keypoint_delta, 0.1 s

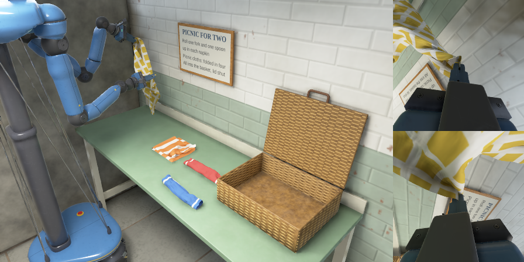R -285 571 1801, 73 -4 68, -36 -87 34, 2. L -407 380 1959, 62 54 56, -6 -69 73, 3. Base. Camera 1772, -1 47 88, 100 3 0

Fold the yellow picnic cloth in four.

R512478498501525497498520506 L499512511501497503498504498 B500500500
